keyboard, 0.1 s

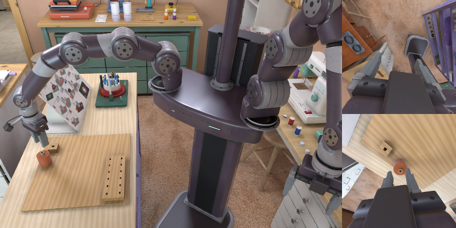R -516 782 793, 1 100 1, 84 0 -54, 36. L 369 584 402, 0 100 0, -85 0 53, 94. Base. Camera 1738, 2 62 79, 100 -3 0

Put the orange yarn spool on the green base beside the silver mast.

R> a1 f6 s1
